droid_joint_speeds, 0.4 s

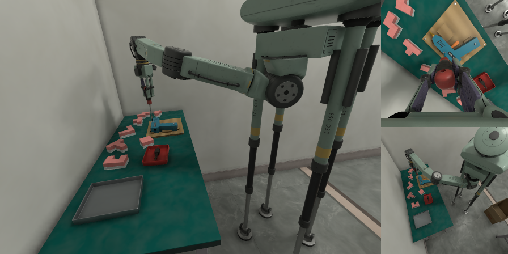R joints 44 107 86 57 78 102 65, 413 -613 215, 0 0 -100, -22 97 0, 31. Torso joints 604. Base. Camera 828 260 414, -57 -72 -41, -76 65 -7

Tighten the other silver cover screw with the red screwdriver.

[0.00, 0.06, 0.11, 0.00, -0.12, -0.05, -2.24, 0.81, 0.000, 0.000, 0.000, 0.000]
